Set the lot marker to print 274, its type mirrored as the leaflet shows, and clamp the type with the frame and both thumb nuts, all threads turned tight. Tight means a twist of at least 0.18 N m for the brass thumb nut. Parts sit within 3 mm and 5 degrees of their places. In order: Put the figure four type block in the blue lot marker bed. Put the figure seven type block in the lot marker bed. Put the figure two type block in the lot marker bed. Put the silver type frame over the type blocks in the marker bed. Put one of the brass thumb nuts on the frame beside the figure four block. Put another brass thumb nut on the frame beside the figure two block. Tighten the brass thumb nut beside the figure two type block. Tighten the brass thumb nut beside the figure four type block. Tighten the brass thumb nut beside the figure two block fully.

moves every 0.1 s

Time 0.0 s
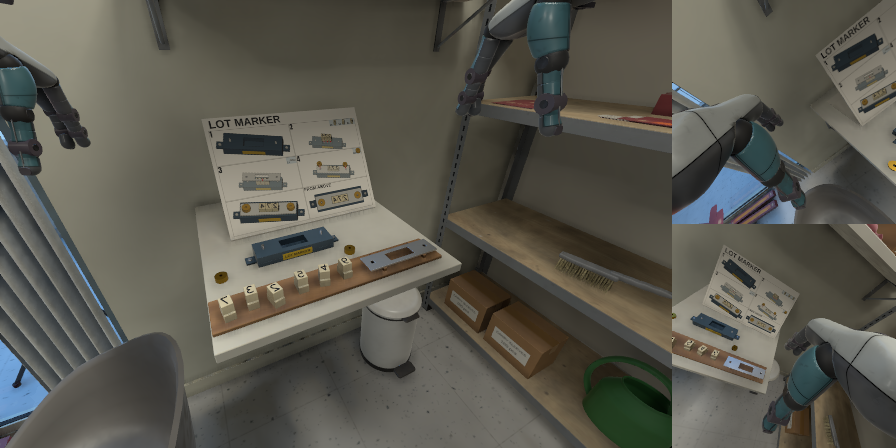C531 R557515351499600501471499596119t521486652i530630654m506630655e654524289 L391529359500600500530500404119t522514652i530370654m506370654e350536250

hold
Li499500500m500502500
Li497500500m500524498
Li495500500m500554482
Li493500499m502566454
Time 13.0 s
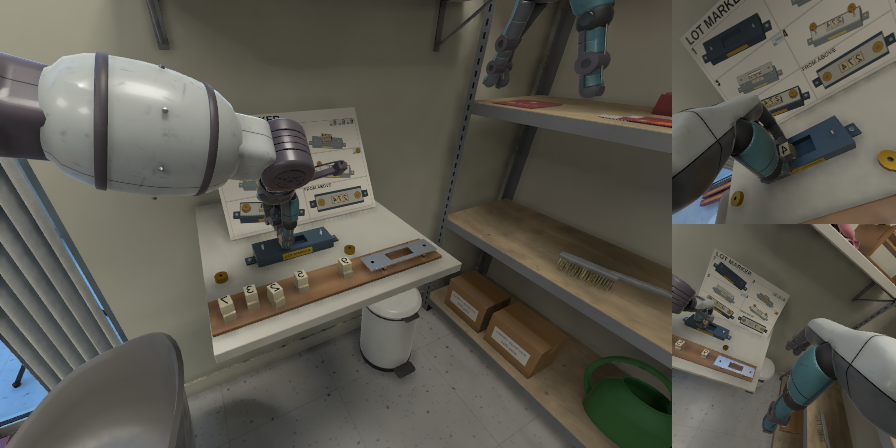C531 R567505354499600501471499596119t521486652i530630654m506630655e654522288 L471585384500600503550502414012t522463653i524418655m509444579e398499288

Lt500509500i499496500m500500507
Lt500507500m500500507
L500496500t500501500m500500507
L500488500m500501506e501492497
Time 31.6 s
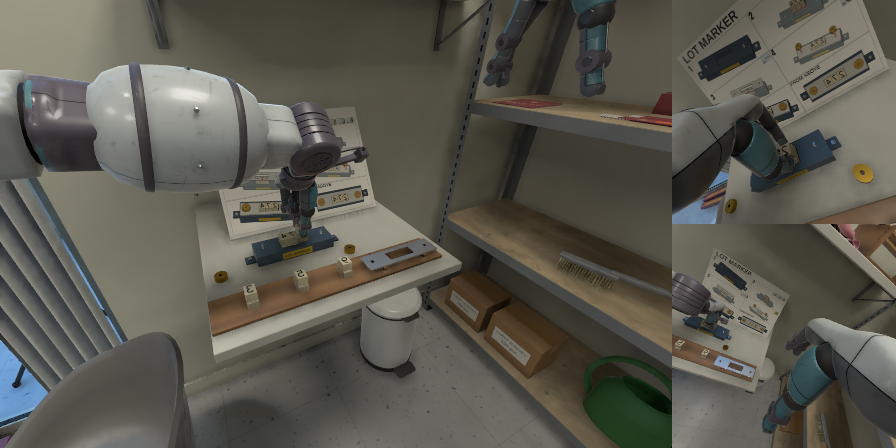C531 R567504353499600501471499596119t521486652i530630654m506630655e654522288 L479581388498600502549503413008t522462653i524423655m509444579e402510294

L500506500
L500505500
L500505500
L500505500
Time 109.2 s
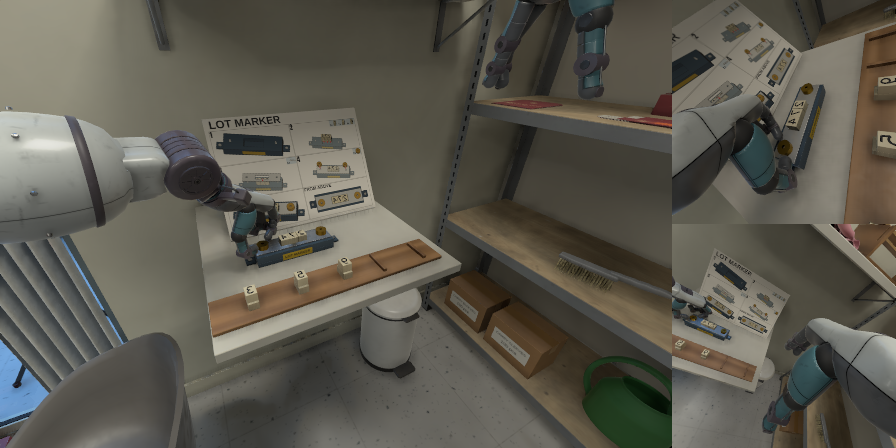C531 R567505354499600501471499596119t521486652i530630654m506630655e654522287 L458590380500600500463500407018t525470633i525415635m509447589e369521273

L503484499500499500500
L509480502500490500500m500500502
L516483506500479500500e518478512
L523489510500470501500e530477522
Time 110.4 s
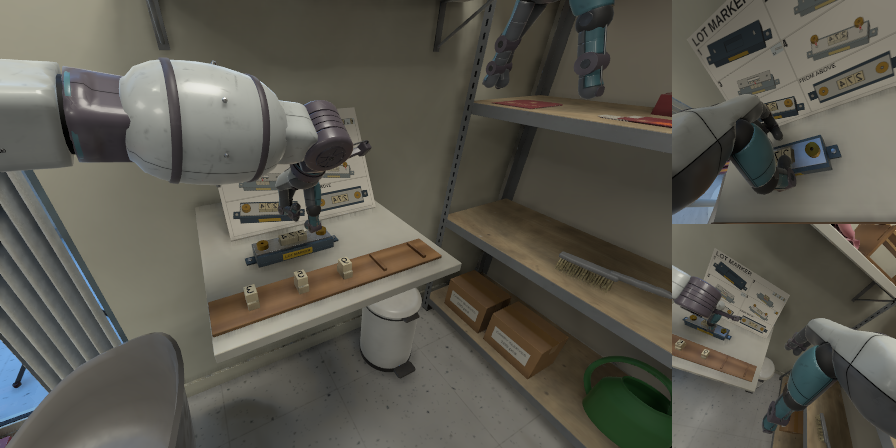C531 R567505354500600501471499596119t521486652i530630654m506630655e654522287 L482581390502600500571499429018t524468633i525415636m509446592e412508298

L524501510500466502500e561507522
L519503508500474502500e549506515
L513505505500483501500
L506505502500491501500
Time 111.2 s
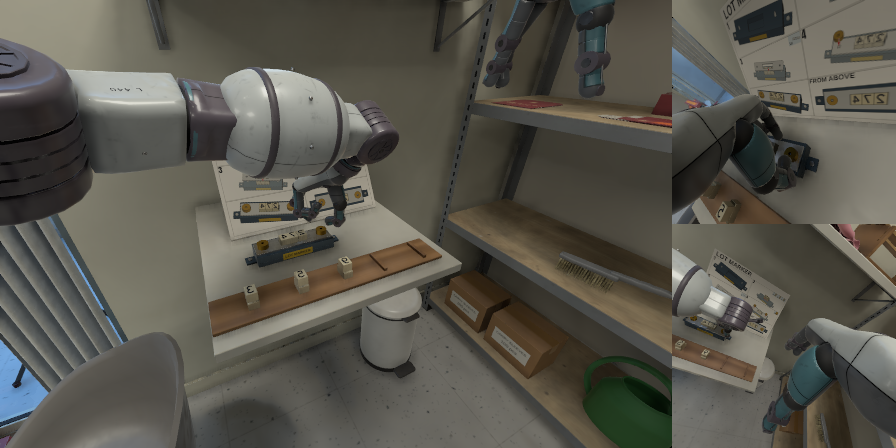C531 R567505354500600501471499596119t521486652i530630654m506630655e654522287 L490583393500600500593500463018t524468633i525415636m509446592e432511305

hold
L500501500
hold
hold
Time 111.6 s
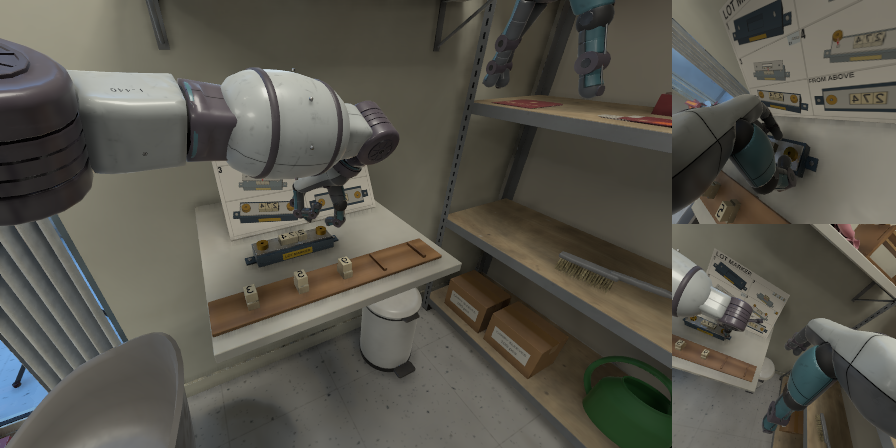C531 R567505354499600501471499596119t521486652i530630654m506630655e654522287 L490583393500600500593500462018t524468633i525415636m509446592e432512305

hold
L501508500
L501515500500501500500
L501518500
L500514500
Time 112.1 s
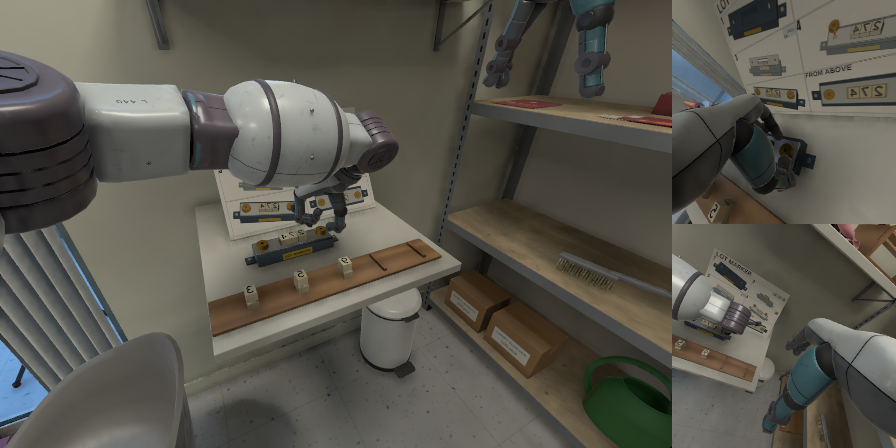C531 R567505354499600501471499596119t521486652i530630654m506630655e654522287 L490588393500600500592500461018t524468633i525415636m509446592e432514306

L500508499
hold
hold
hold
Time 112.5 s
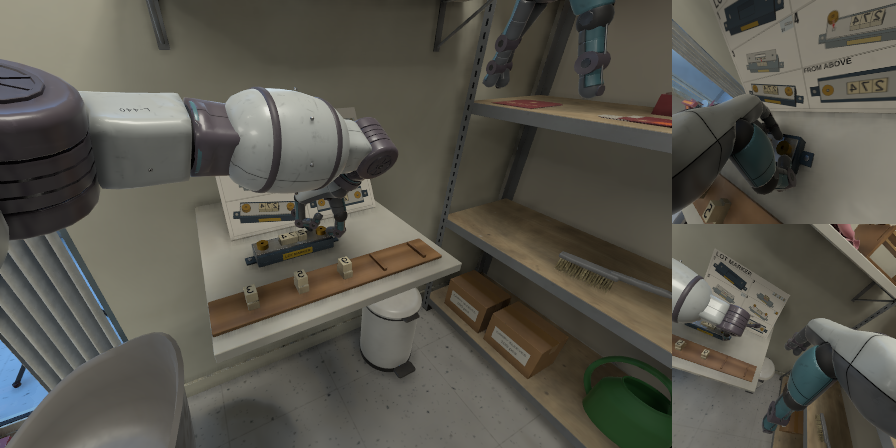C531 R567505354499600501471499596119t521486652i530630654m506630655e654522287 L490590393500600500592500462017t524468633i525415635m509446592e432515306

hold
Lt500497500i500504500
Lt500495500i501505500
Li501505500
Li501505500
Lt500503500i500505500
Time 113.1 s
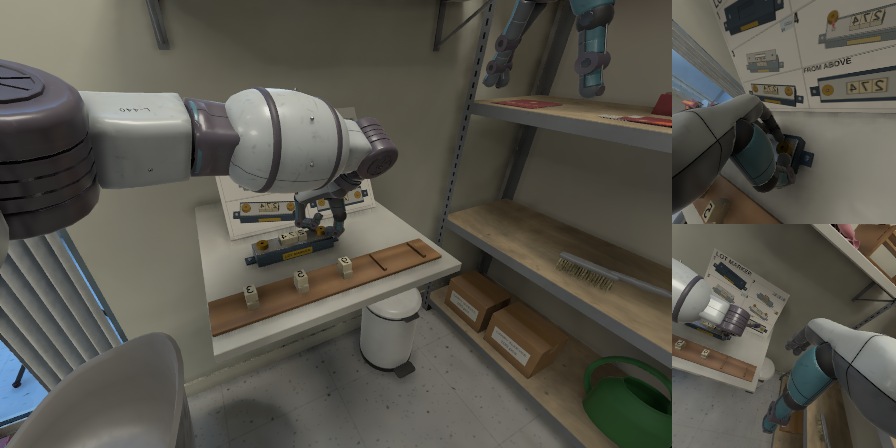C531 R567505354499600501471499596119t521486652i530630654m506630655e654522287 L490590393500600500592500462011t524465634i526421636m509446592e432515306

Li500505500
Lt500499499i500502499
Lt501491497i502507496m500500497
Lt501485494i502511493m500501496
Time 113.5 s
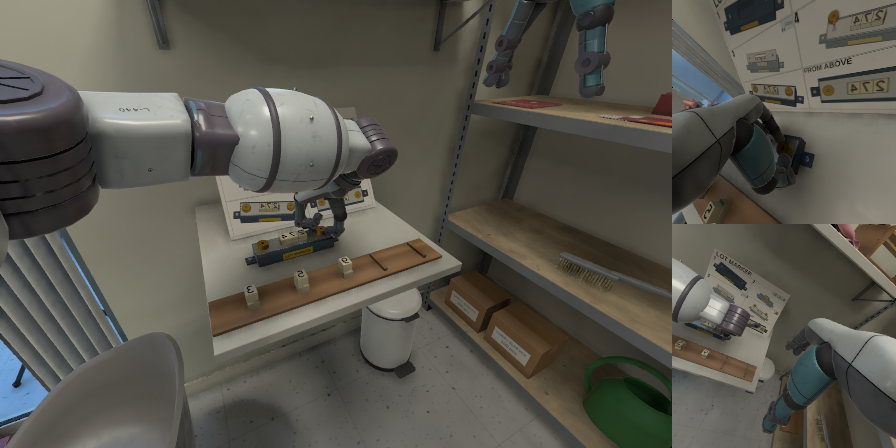C531 R567505354500600501471499596119t521486652i530630654m506630655e654522287 L490590393500600500592500462010t524465633i527424635m509446592e432515306

Lt501486494i502513493m500500496
Lt501486495i502514494m500500496
Lm500500496
Li503514493m500500496
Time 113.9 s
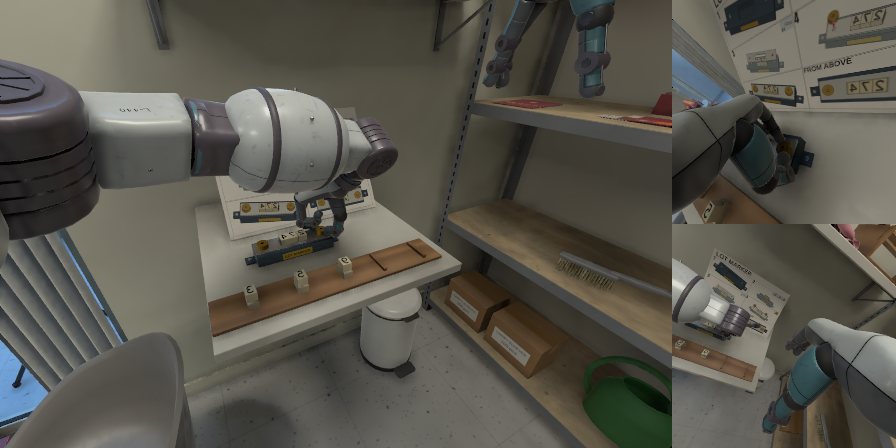C531 R567505354499600501471499596119t521486652i530630654m506630655e654522287 L490590393500600500592500462007t524463633i526425635m509446586e432515306

Lm500500496
hold
L500500501500501500500m500500496
L500500501500507500500
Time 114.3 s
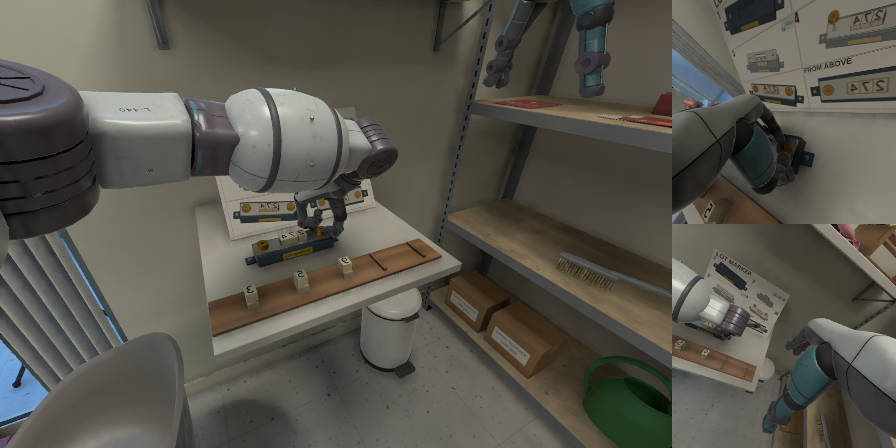C531 R567505354499600501471499596119t521486652i530630654m506630655e654522287 L490590393500600500592500462007t524463633i527425635m509446582e432515306

L500500501500514500500e487492495
L500500501500519500500m500498498
L499500501500519500500
L500501501500519499500
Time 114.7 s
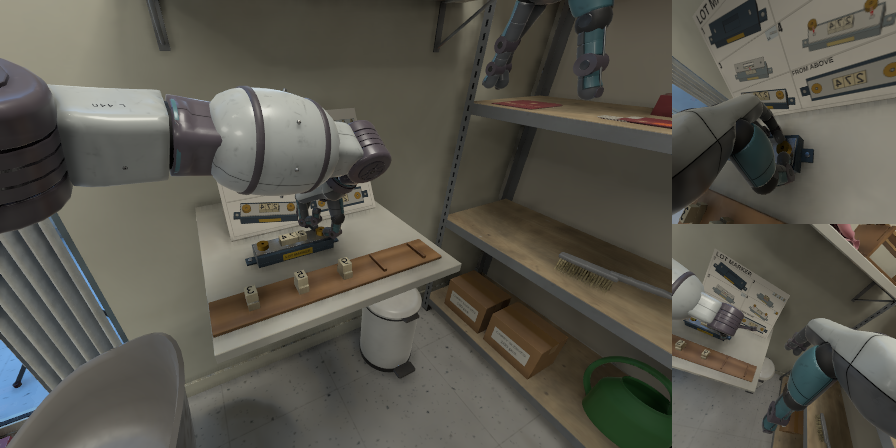C531 R567505354499600501471499596119t521486652i530630654m506630655e655522287 L490590393499600500584501445008t524463633i527425635m509445579e426513305

L500501501500519499500
L500501501500520499500e481497494
L500501501500519500500
L500500500500519500500
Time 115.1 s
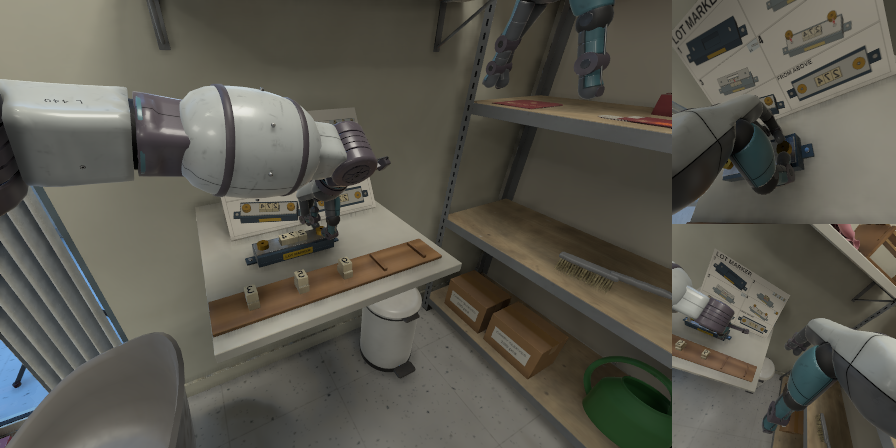C531 R567505354499600501471499596119t521486652i530630654m506630655e655522287 L490590394500600500566500425009t525463633i527425635m509444578e419512302

L500500500500519499500
L501501501500520499500
L501501501500519499500e483502494
L501501500500514500500
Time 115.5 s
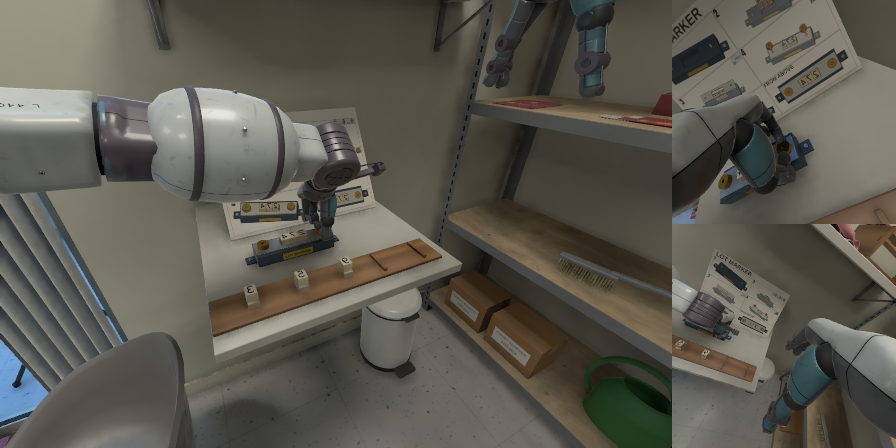C531 R567505354500600501471499596119t521486652i530630654m506630655e655522287 L490589394500600500542500409009t525463633i527424635m509444578e411513300

L501501500500510500500
L501501500500507500500
L501501500500507499500
L501501500500507499500
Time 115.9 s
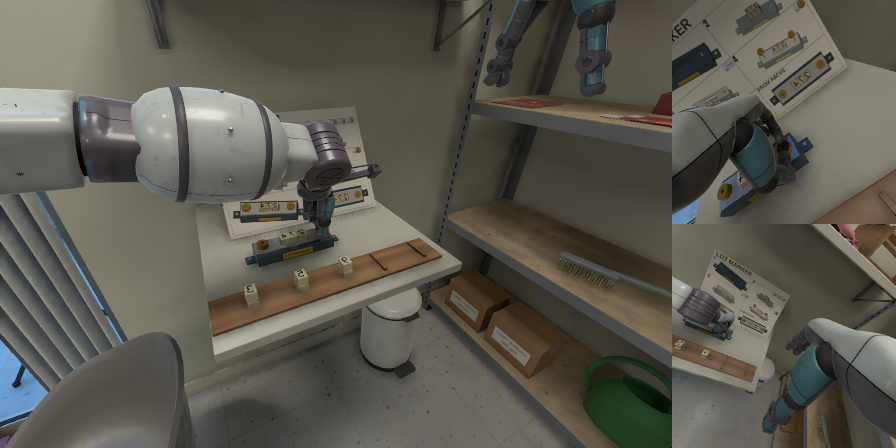C531 R567504353499600501471499596119t521486652i530630654m506630655e654522287 L490589394500600501532501405009t526463633i527424635m509444578e408513298

L501501500499507500500
L502501500499507500500
L502501500500507500500
L502501500500507500500e496499498
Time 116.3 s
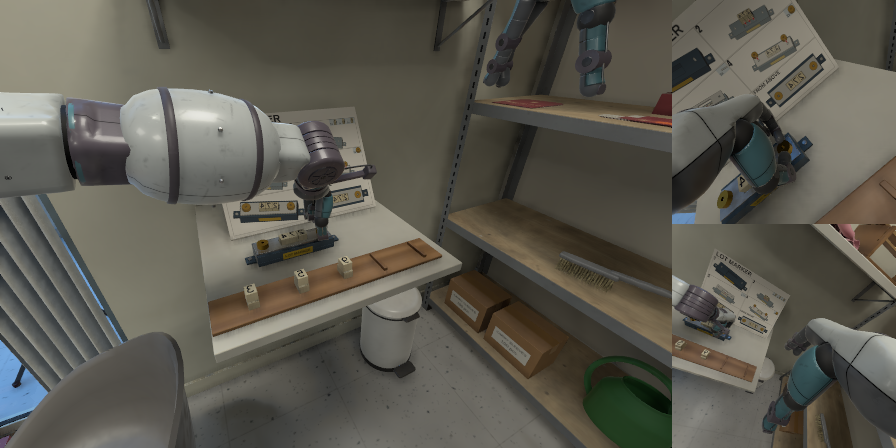C531 R567504353500600501471499596119t521486652i530630654m506630655e654522287 L490589394500600500523500403009t526463633i527424635m509444578e406514297

L500500500500499500500
hold
hold
hold
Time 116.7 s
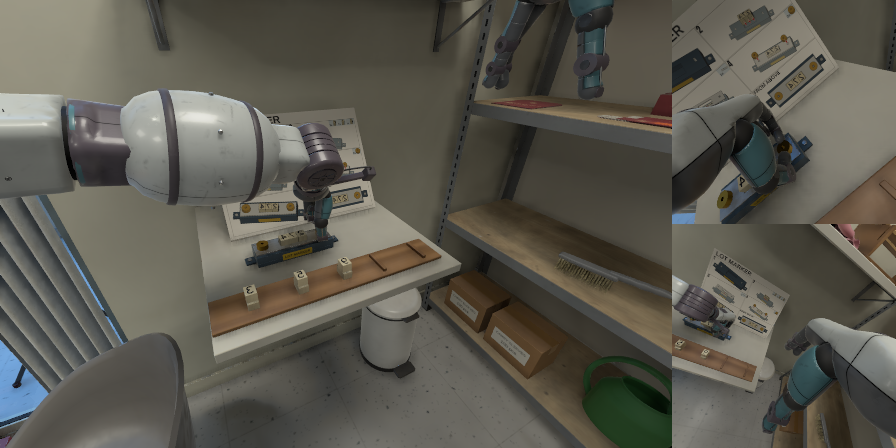C531 R567505354499600501471499596119t521486652i530630654m506630655e654522287 L489590394500600500524500403009t526463633i527424636m509444578e406514298

hold
Lt499490496i501511494
Lt500497499i501503499
Lt500501500i501500500
Li500499500
Lt500501500
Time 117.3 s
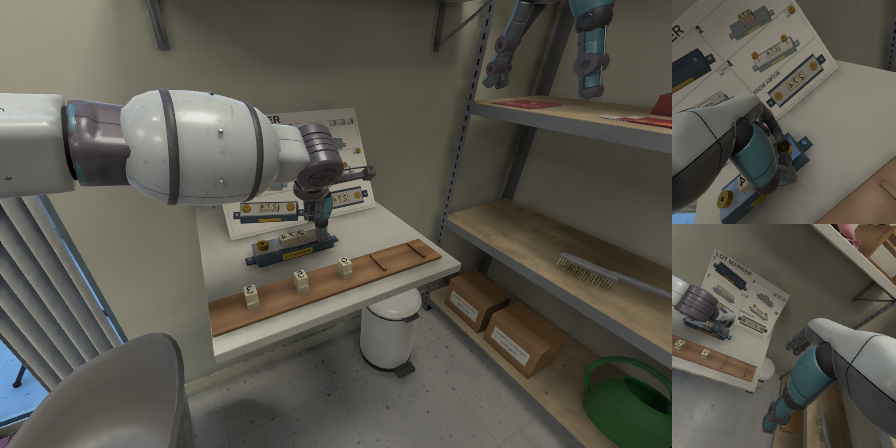C531 R567505354500600501471499596119t521486652i530630654m506630655e655522287 L489590394500600500524500403011t527465633i526422636m509444578e406514298

Li500499500
Lt499504500i500497500
Lt499508501i499491499m500501505
Lt498511501i498488499m500500507
Lt499508500m500500507
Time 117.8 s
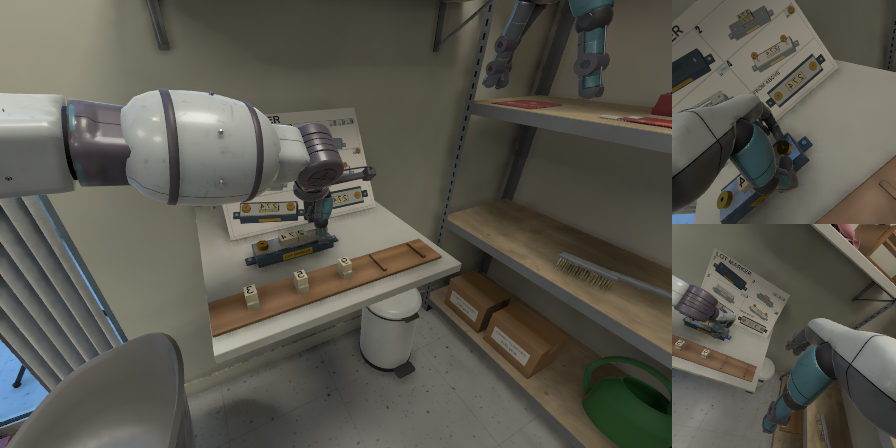C531 R567505354499600501471499596119t521486652i530630654m506630655e654522287 L489590394500600500524500403023t525473634i526414635m509445583e406514298

Lt499502499m500500507
Li500499500m500501506
L500498500m500501506
L500489500t500499500
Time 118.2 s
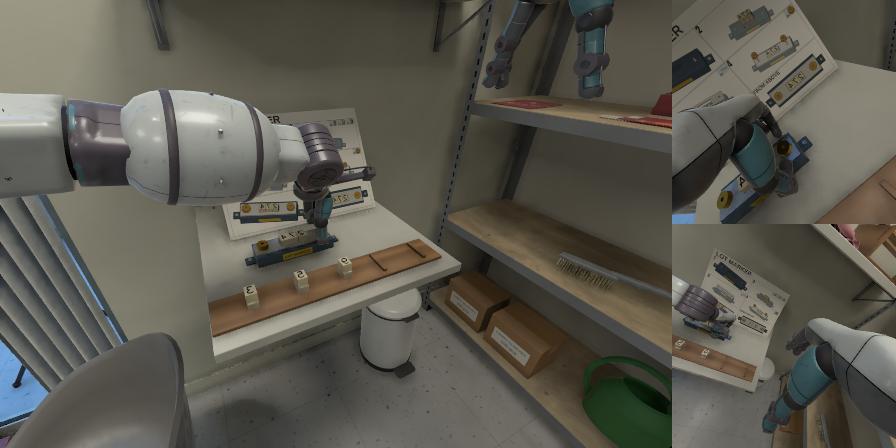C531 R567505354499600501471499596119t521486652i530630654m506630655e654522287 L489590394500600500524500403027t524475633i525409635m509445590e406514297

L500477500
L499463497
L498454491e495476490
L495450481e489472485
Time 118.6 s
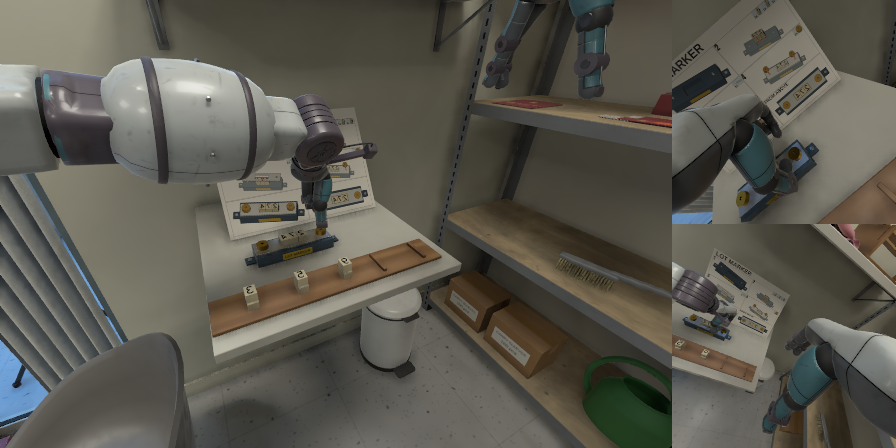C531 R567505354499600501471499596119t521486652i530630654m506630655e654522287 L489577393500600500524500403026t524474633i525409635m509446593e405507295

L493453472e485472482
L491459468e480475479
L491466467e483478481
L492473470
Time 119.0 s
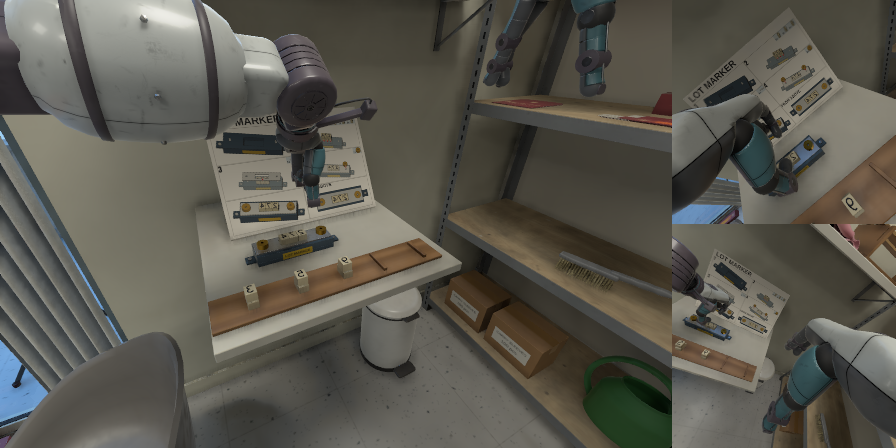C531 R567504353499600501471499596119t521486652i530630654m506630655e654522287 L486561382500600501524501403026t524474633i525409635m509446593e398497287

L493478475
L495485482
L497489488
L498495494
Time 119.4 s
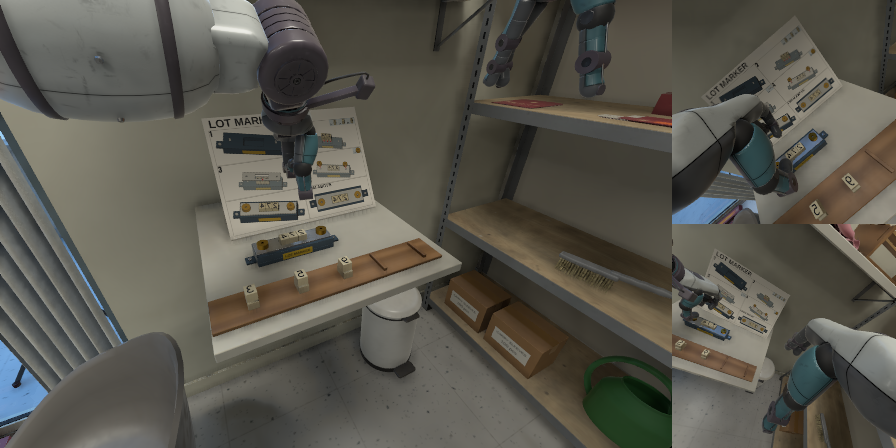C531 R567504353499600501471499596119t521486652i530630654m506630655e654522287 L484552373500600501524501403026t524474633i525409635m509446593e393493282

hold
hold
L500501500499499500500
L495507501500494500500t500496500i500504500
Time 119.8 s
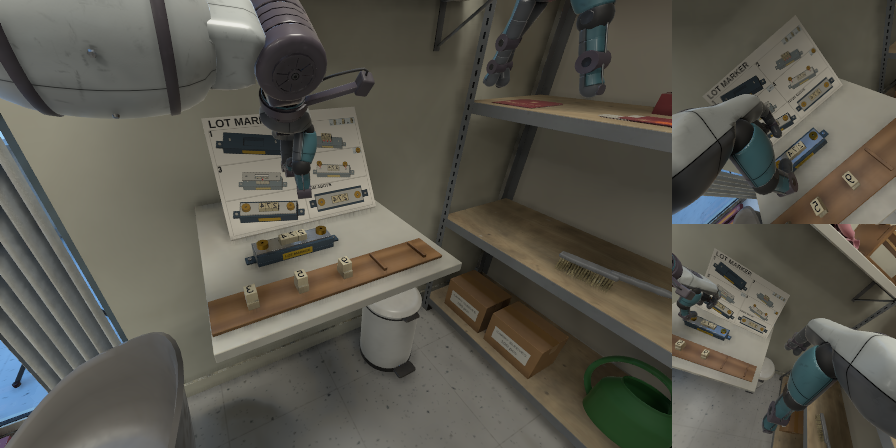C531 R567504353499600501471499596119t521486652i530630654m506630655e654522287 L483552372500600500524500403026t524474633i525409635m509446593e393493282

L489514503500487500500t500495500i501505500e504499502
L480524505500479500500i501505500e507501505
L475530506500473500500t500497500e509504508
L470536507499468501500t500501500e510511512
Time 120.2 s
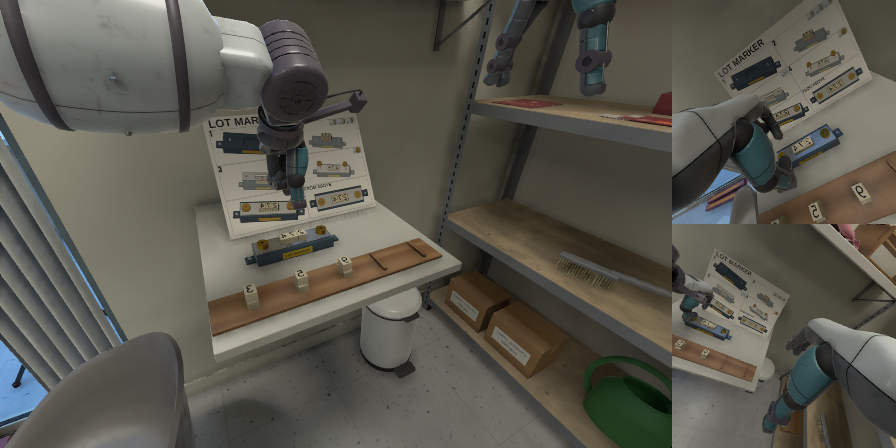C531 R567504353499600501471499596119t521486652i530630654m506630655e654522288 L477560374501600500549500413019t524469633i526415635m509446593e395494284

L468538507499465501500t500498499i500504499m500500497e513514515
L470537507500467501500t499500500i499500500m499500500e513515515
L473533506500471501500t500499500i500502500e510514512
L478527505500476501500i500498501m500500502
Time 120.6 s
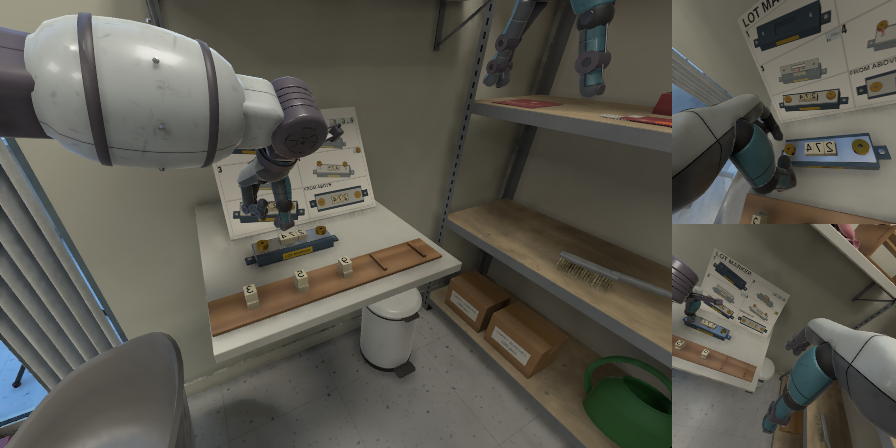C531 R567505353500600501471499596119t521486652i530630654m506630655e654522287 L465574376501600500582499442017t524469633i526416635m508446592e398500289

L482522504500480501500i500499500
L488518503500486501500
L492514502500491501500
L497508500
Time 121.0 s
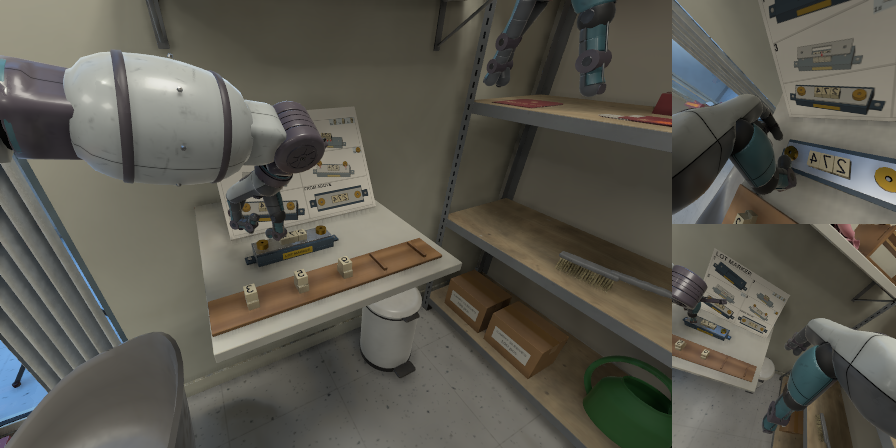C531 R567504353500600501471499596119t521486652i530630654m506630655e654522287 L459581378501600500592499460017t524468633i526415635m509446593e400504292

L499503500
hold
hold
hold
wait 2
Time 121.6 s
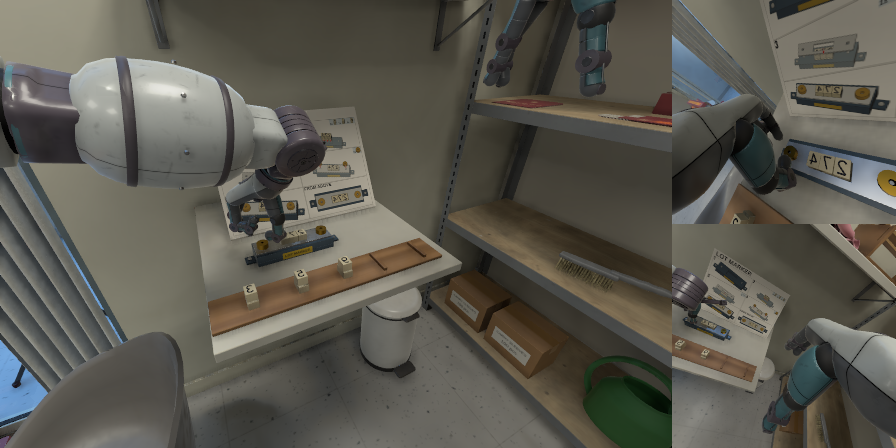C531 R567504353499600501471499596119t521486652i530630654m506630655e654522287 L459583378500600500592500462017t524468633i526415635m509446593e401505292

L500507500
L500515501
L500518501e504505504
L500513501e504502503
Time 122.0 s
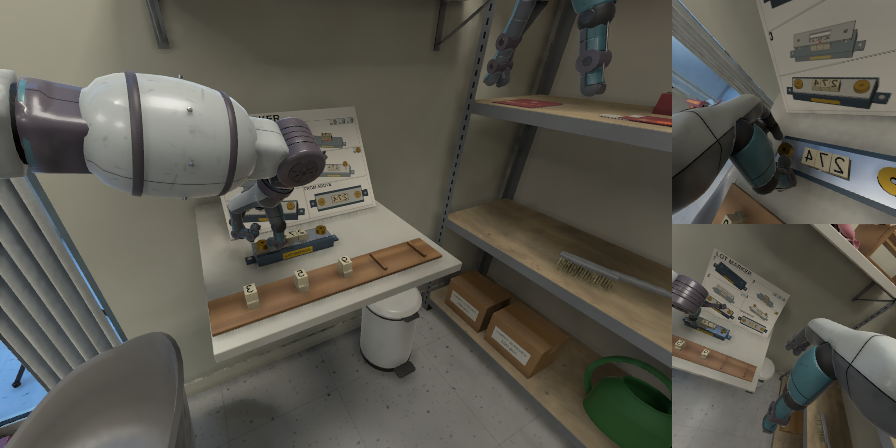C531 R567504353500600501471499596119t521486652i530630654m506630655e654522287 L459588378500600500592500462017t524468633i526415635m509446593e401507293

L500506500e502502502
L500502499500500500500
hold
hold
hold
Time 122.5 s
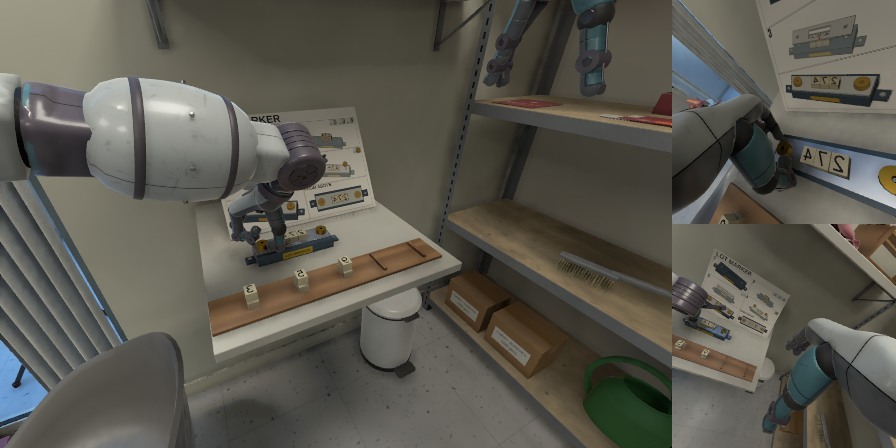C531 R567504353500600501471499596119t521486652i530630654m506630655e654522287 L459589378500600500592500462017t524468633i526415635m509446593e401507293

Lt500497500i500503500
Lt500495500i501505500
hold
Li501505500
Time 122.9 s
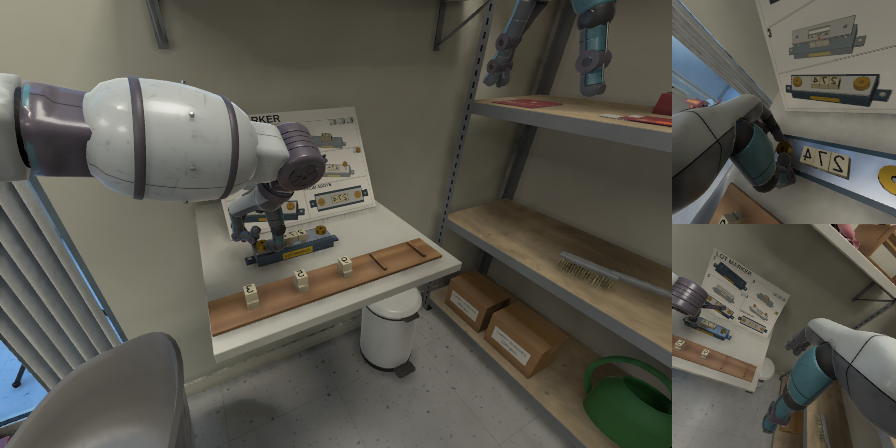C531 R567504353499600501471499596119t521486652i530630654m506630655e654522287 L459589378500600500592500462011t524465633i526420635m509446593e401507293

Lt500503500i500505500
Li500505500
Lt500501500i499500500
Lt501494498i501504497m500500498
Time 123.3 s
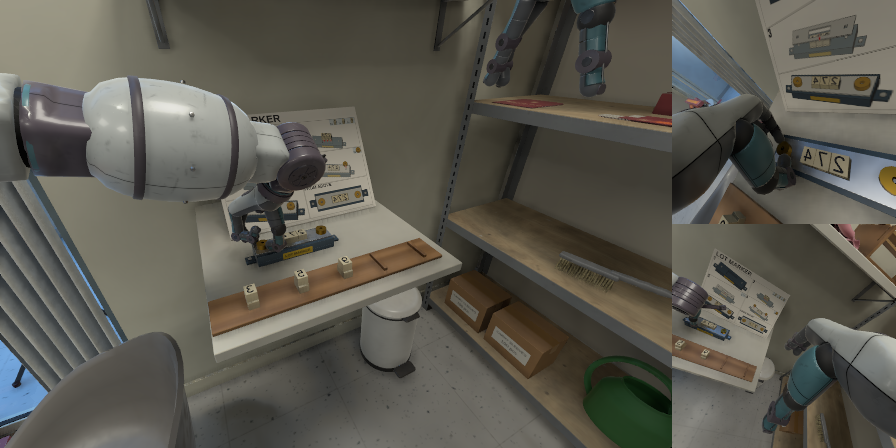C531 R567504353500600501471499596119t521486652i530630654m506630655e654522287 L459589378500600500592500462011t524466633i526423635m509446593e401507293

Lt501488496i502509495m500501496
Lt501486495i502513494
Lm500500496
Lt501486495i502514494m500500496
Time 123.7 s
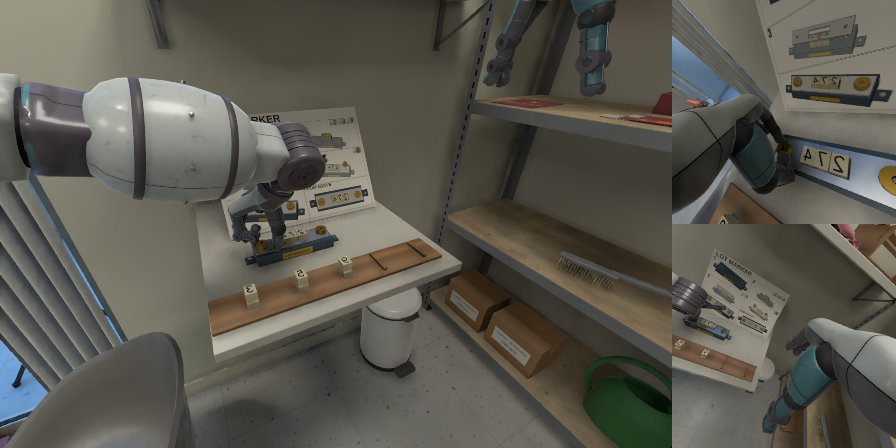C531 R567504353499600501471499596119t521486652i530630654m506630655e654522287 L459589378500600500592500462007t524463633i527424635m509446589e401507293

Li503514493m500500496
Lt501485494i503515493m500500496
Lm500500496
L501501500500501500500
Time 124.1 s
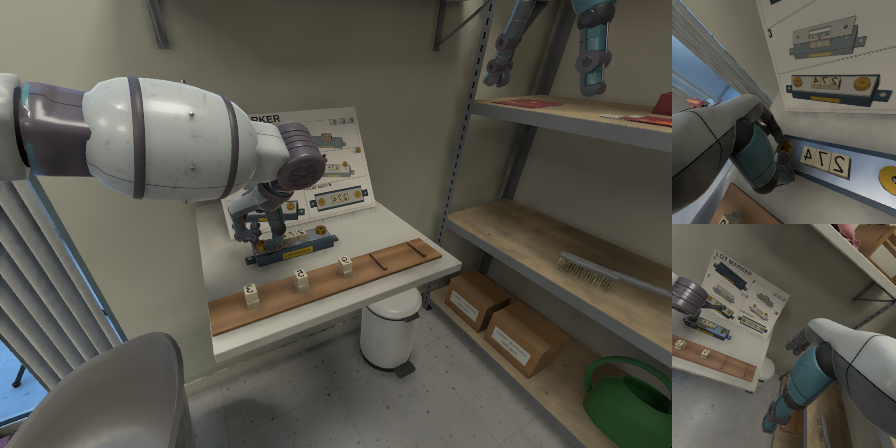C531 R567504353499600501471499596119t521486652i530630654m506630655e654522288 L459589378500600500593500462007t525463633i527424635m509446583e401507293

L500501500500507500500m500500496
L500501500500514500500
L500501501500518500500
L500501501500519500500m500498499
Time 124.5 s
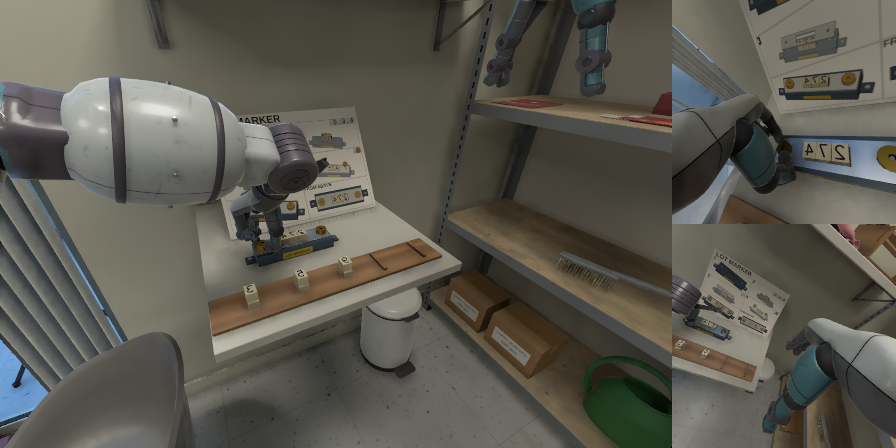C531 R567504353499600501471499596119t521486652i530630654m506630655e654522288 L459589378500600500586500449007t526463633i527424635m509446580e398507291

L500501501500519500500e483498489
L500502501500519499500
L500502501500515499500
L500500500500500500500
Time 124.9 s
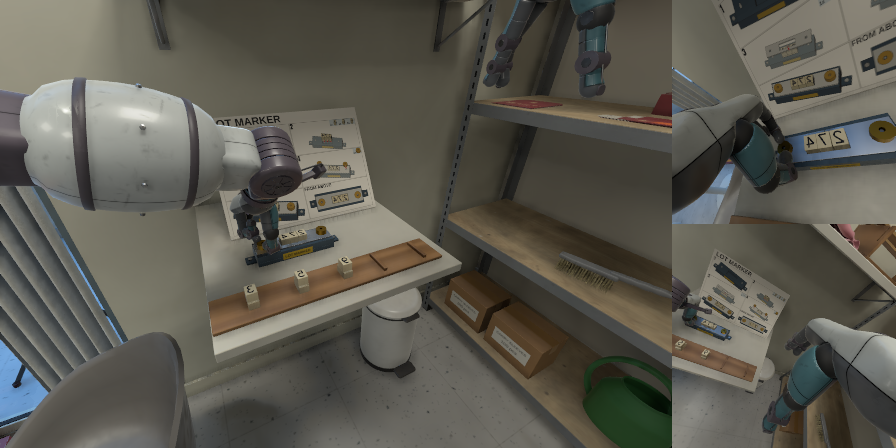C531 R567504354499600501471499596119t521486652i530630654m506630655e655522288 L458589378500600500571500430008t528463633i526424636m509444579e392507288

hold
hold
hold
hold
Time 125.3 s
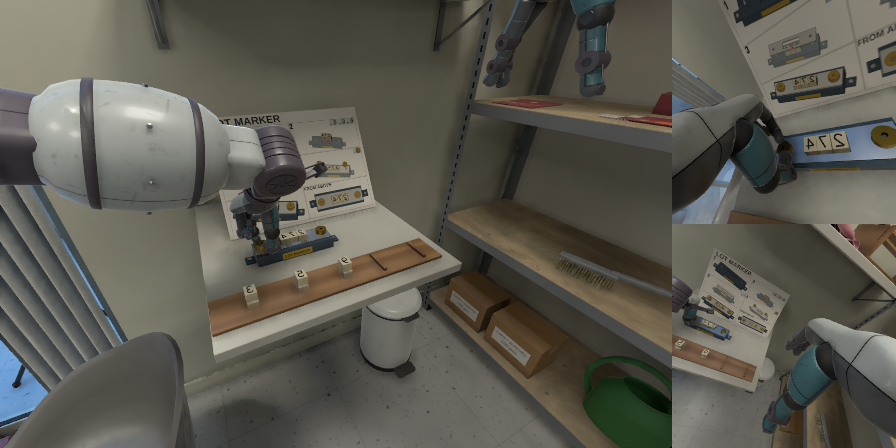C531 R567504353499600501471499596119t521486652i530630654m506630655e654522287 L458589378500600500575500434008t527463633i527424636m509444579e393507288

Lt498486494
Lt498493497i501507496
Lt500501500i500501500
Li500499500
Lt500501500
Lt499501500i500499500
Lt500502500i500499500
Lt499506502i499494500m500500501
Lt498509502i499489499m500501506
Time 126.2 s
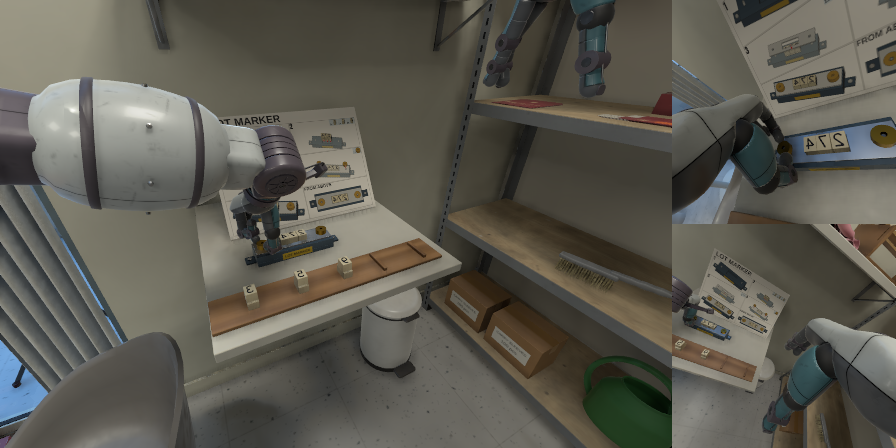C531 R567505353499600501471499596119t521486652i530630654m506630655e654522287 L458589378500600500575500434014t527467634i526420636m509444579e393507288

Lt498509501i499488499m500500507
Lt498506500m500500507
Lt499501498i500497500m500500507
Lm500501506
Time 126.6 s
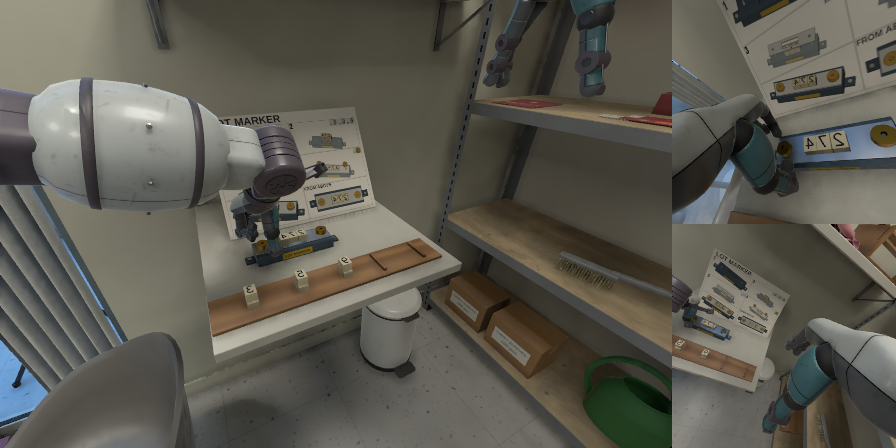C531 R567505353499600501471499596119t521486652i530630654m506630655e654522287 L458589378500600500575500433028t525475635i525409635m509445588e393507288

L500494501t499499499m500501505
L500484501
L500470498e499483493
L499458494e499476490
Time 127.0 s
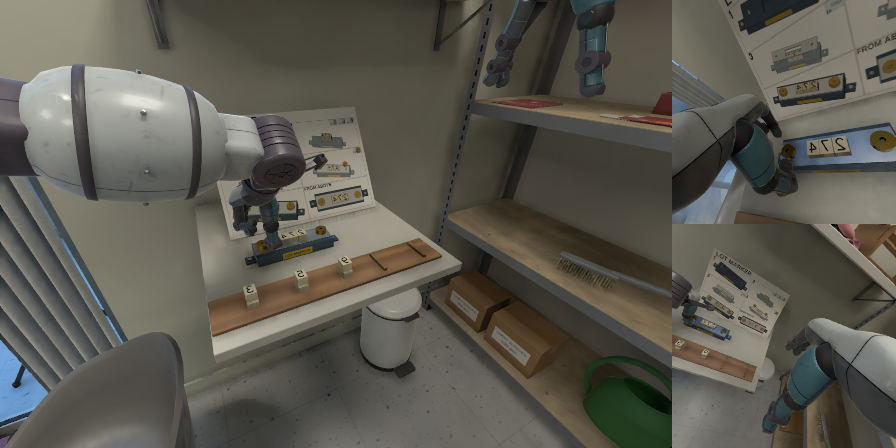C531 R567505353499600501471499596119t521486652i530630654m506630655e654522287 L458583378500600500575500433026t524474634i525409635m509446593e392504287

L496451486e493473484
L493451476e487474479
L491457469e484476476
L491462467e483480476
